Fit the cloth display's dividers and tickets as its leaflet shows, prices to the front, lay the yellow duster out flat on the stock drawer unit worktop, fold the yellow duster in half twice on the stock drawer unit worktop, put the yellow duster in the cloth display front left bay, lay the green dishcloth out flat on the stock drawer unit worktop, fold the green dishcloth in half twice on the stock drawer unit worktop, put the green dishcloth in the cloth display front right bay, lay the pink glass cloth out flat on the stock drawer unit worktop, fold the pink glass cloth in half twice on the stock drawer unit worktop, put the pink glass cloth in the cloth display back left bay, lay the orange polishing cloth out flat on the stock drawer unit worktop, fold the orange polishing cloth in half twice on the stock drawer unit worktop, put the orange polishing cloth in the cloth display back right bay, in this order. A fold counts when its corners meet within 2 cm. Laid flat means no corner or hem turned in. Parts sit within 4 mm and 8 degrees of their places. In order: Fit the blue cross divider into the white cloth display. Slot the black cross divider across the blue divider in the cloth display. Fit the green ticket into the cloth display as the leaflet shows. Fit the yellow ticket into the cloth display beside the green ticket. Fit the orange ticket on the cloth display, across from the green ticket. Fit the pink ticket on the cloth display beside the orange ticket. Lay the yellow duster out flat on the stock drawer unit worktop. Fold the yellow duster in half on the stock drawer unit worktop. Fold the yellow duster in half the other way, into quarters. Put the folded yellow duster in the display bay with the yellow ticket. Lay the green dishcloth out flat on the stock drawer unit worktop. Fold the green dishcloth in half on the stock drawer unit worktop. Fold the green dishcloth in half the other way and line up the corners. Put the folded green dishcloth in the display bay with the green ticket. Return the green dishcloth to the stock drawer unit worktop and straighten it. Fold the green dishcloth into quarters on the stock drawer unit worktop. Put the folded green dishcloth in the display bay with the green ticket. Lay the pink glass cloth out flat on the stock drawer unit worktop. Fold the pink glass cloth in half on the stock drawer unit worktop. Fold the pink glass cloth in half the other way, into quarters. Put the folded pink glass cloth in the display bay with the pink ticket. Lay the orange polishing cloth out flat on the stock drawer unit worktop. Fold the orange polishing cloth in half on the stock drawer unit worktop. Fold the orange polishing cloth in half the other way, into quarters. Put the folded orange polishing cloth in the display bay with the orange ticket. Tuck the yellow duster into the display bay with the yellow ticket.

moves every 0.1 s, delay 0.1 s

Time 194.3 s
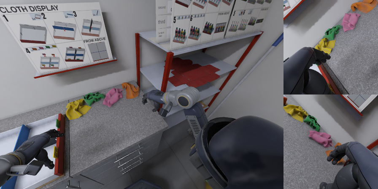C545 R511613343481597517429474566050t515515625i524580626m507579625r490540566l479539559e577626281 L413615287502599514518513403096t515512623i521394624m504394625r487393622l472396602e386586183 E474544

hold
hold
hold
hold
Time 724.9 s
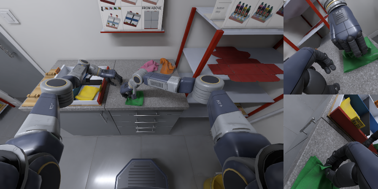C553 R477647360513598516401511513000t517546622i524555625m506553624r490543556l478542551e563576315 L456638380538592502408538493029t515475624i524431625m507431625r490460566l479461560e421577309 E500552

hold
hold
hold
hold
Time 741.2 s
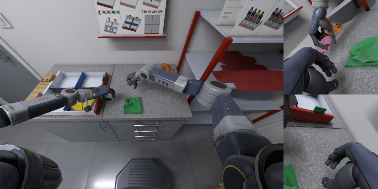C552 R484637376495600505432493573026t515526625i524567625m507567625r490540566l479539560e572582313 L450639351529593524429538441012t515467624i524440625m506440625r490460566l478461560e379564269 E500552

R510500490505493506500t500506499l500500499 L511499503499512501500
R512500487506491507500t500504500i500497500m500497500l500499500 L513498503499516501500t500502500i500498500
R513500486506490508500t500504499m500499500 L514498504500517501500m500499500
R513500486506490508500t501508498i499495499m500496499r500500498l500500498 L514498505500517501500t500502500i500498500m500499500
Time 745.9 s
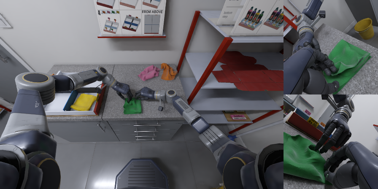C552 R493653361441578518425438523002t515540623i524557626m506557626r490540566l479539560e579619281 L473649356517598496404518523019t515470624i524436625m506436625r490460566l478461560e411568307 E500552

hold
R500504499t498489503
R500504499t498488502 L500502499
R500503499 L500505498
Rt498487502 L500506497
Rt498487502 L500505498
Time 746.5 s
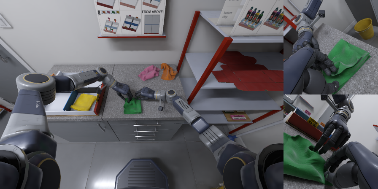C552 R493653361441578518425438523003t515539624i524557626m506557626r490540566l479539560e579619281 L473651356517598496404518523019t515470624i524436625m506436625r490460566l478461560e411569307 E500552

Rt498486503 L500503499
hold
hold
Rt498486502
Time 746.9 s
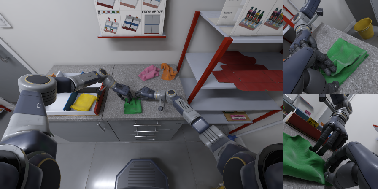C552 R493653361441578518425438523004t515538624i524557626m506557626r490540566l479539560e579619281 L473652355517598496404518523019t515470624i524436625m506436625r490460566l478461560e412569307 E500552

R500503499 Lt500495499i500503499m500502499r500500499
Rt498485502 L501499499t500498500i500502500m500502500r500499500
Lt500495498i500503499m500503499r500500499l500500499
Lt501490497i499505499m500505498r500500497l501500497
Lt500499500i500501500m500501500r500501500l501500500
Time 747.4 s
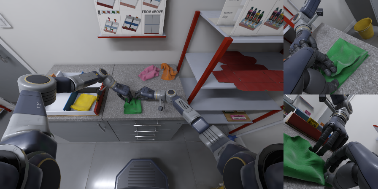C552 R493653361441578518425438523005t515537624i524557626m506557626r490540566l479539560e579619281 L473652355517598496404518523012t516466623i524439625m506439624r490460565l478461559e412569307 E500552

Rt499486503 Lt500497500i500501500m500501500r500500499l501500500
L501500500t499506502i501497501m500497502r500500502l500500502
R501503499 Lt500498500i500502500m500501500r500499500l499500500
Lt499502501i500501501m500501501r500500501l500500501
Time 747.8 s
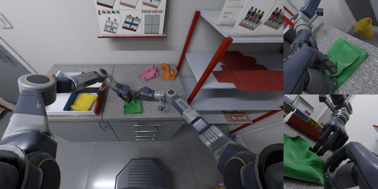C552 R493653361441578518425438523006t515536625i524557626m506557626r490540566l479539560e579619281 L473652355517598496404518523009t515464623i524440625m506440625r490460565l478461559e412569307 E500552

Rt499487502 L501499499t500497499i500502499m500502499
Lt500500501i500502500m500502500r500500501
Lt500499500m500501500
L501500499t501494498i499503499m500503499r500500498l500500498
Lt500499500i500501500m500501500r500500501l500500499
Lt500495498i500502499m500502499r500500499l500500499
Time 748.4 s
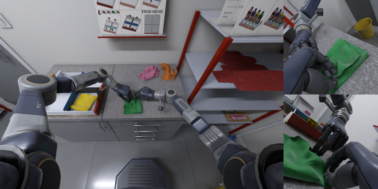C552 R493653361441578518425438523006t515536624i524557626m506557626r490540566l479539560e579619281 L473652355517598496404518523002t516461623i523444625m506443624r490460565l479461558e412569307 E500552

L501499499t499501502i501502501m500503501r500500501l500500501
Rt499488502 Lt499500501i500503501
Lt500500502i500503501m500503501
Lt500497500i500505500m500505500
Lt500496500i500506499m500505500
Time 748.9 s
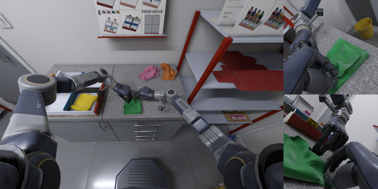C552 R493653361441578518425438523006t515536624i524557626m506557626r490540566l479539560e579619281 L474652355517598496404518523000t515460624i524446626m506446625r490460566l479461559e412569307 E500552

Lt500495500i500506499m500505500
Lt500495500m500505500
Lt500494499
Lt501491497i498504499m499505497
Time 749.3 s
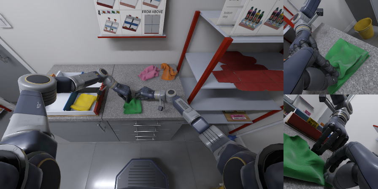C552 R493653361441578518425438523005t515536624i524557626m506557626r490540566l479539560e579619281 L474652355517598496404518523000t515459626i525451625m507450627r490460566l479461559e412569307 E500552

Lt501485494i497507497m499508495r500500497l500500498
Lt502479492i496510496m498511494l501500497
L501500499500500501500r500500497
L502501499501500504500r500500497l501499497
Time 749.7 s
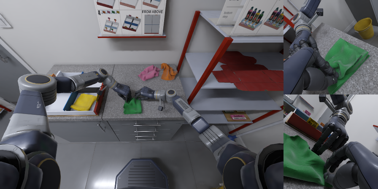C552 R493653361441578518425438523005t515536624i524557626m506557626r490540566l479539560e579619281 L474652355517598496404518523000t514458625i523453625m505452626r490460563l479461557e412569307 E500552

L503502500502500507500m501508495r500500497
L504503500503500509500m502508495r500500497l500500498
L504503499502500509500r500500497l500500498
L503502499501500505500l500500498
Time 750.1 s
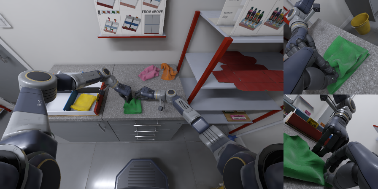C552 R493653361441578518425438523005t515536624i524557626m506557626r490540566l479539560e579619281 L474653356506600499403506523000t515457625i523452625m506453626r490460560l479460554e414565309 E500552

Rt499488502 L501500499r500499498l500499498
R501503499 L497500500r500499498
L495500500l500499499
Rt498489502 L495500500r499499499l500499499
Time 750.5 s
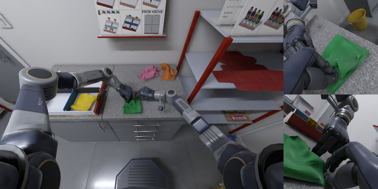C552 R493653361441578518425438523006t515536624i524557626m506557626r490540566l479539560e579619281 L474654356504600499403504523000t516458625i523452625m508453626r490459558l479459552e415564309 E500552

L495500500
L495501500r500499499
L494501501r500498499
L494501501
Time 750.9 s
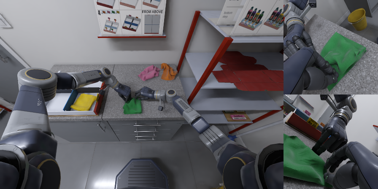C552 R493653361441578518425438523006t515536624i524557626m506557626r490540566l479539560e579619281 L472654356504600499403504523000t516458625i523452625m508453626r490458557l478458551e414565309 E500552

Rt499490502 L495501500
L495501500
L495501500
L497501500
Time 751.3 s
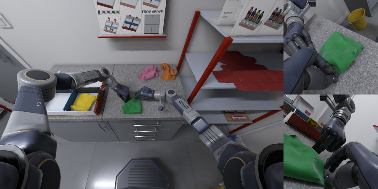C552 R493653361441578518425438523005t515536624i524557626m506557626r490540566l479539560e579619281 L469654357504600499403504523000t516458625i523452625m508453626r490457556l478458551e413566308 E500552

Rt499490502
L499500499
R501504499
Rt499490502
hold
R500503499
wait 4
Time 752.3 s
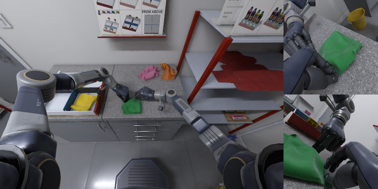C552 R493653361441578518425438523005t515537624i524557626m506557626r490540566l479539560e579619281 L468655357504600499403504523000t516457625i523452625m508452626r490457556l478458551e413566308 E500552

hold
hold
hold
hold
hold
hold
hold
hold
hold
hold
hold
hold
hold
hold
hold
hold
hold
hold
hold
hold
hold
hold
hold
hold
hold
hold
hold
hold
hold
hold
hold
hold
hold
hold
hold
hold
hold
hold
hold
hold
hold
hold
Rt498489502
hold
hold
Rt499489502
hold
hold
hold
hold
hold
hold
hold
hold
hold
hold
hold
hold
hold
hold
hold
hold
hold
hold
hold
hold
hold
hold
hold
hold
hold
hold
hold
hold
hold
hold
hold
Rt499490502
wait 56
L498497500500500499500t501481492
L497493501500501498500t501486495i499505498m498505497r500501502l500501501
L495489504499501496500t500501498i501493501m499495499r500502507l501502506
L494488505498502494500t499501499i500496500r500501506l501502505
L493488506498502492500t500510499i500489500m500488500r500501504l500501503
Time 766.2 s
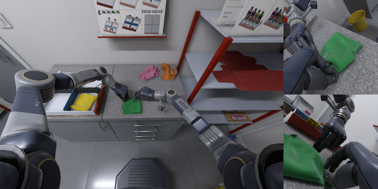C552 R493653361441578518425438523005t515537624i524557626m506557626r490540566l479539560e579619281 L467651358508600498403508524000t515458624i524450625m507450625r490459560l479460555e412566308 E500552

L492488508498502492500t500503500i500496500m500496501r500500502l500500502
Rt500490502 L491489509498502492500t500509500i500494498m500490500r500500502
L492490508498503492500t500503500i500495500m500497500r500500502
L494492507498502494500t500511500i500486500m500489500r500500502l500500502
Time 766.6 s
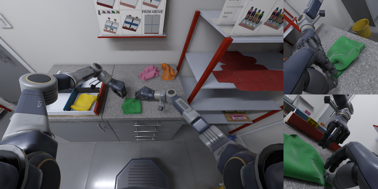C552 R493653361441578518425438523005t515537624i524557626m506557626r490540566l479539560e579619281 L463646362520598495406521527008t515466624i523444625m507440625r490459564l479461557e414571308 E500552

L496495504498501496500t500509500
Lm500493500r500501501
Rt499491502 Lr500501501
hold
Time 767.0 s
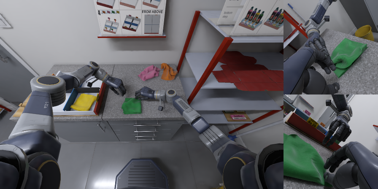C552 R493653361441578518425438523005t516537624i524557626m506557626r490540566l479539560e579619281 L462644363526596492408527528029t515475624i523431625m507431625r490459565l478461559e417573309 E500552

L500499499
Lm500501500
L501499498500496499500t500499500
L502499497500492499500i500499500m499500500
L501498498500487500500t501495499i500502499m499502499
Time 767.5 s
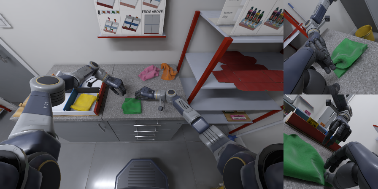C552 R493653361441578518425438523004t515537624i524557626m506557626r490540566l479539560e579619281 L462644363526596493407527524029t515475624i523431625m507432625r490460566l478461559e413572307 E500552

L502497498501484500500t500498500i500503500m500502500
Rt498490502 L502497497501482500500t500498500i500501500
L503498497500482499500t500494499i500502500m500503499r500500498l501500498
L503498498500482499500t500501500i500499500m499500500r500500501l500500501
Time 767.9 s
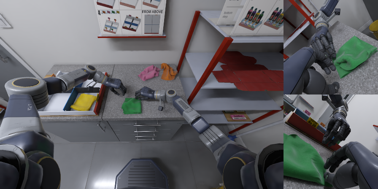C552 R493653361441578518425438523005t515537624i524557626m506557626r490540566l479539560e579619281 L463644363527596500404527501024t515472624i523433625m506433625r490460566l478461559e402568300 E500552

L503498498500482500500t500497500i500502500m500502500r500500499l501500500
L503497497500482500500t500501501r500500501l500500501
Rt499490502 L503497497501483499500t500499500i500501500m501500500
L503498497501483499500t501493498i500503499m500503499r500500499l500500499
